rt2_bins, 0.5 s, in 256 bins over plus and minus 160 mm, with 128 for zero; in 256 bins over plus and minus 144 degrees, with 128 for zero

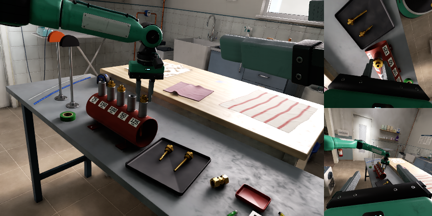R 480 -51 1282, 15 99 -7, 94 -12 33, 110. L 683 462 989, 0 0 -100, -92 40 0, 28. Camera 247 -172 1291, 58 71 -40, 80 -60 11

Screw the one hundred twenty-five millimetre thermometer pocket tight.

0 128 128 128 128 128 128 0 127 128 128 128 128 124 148
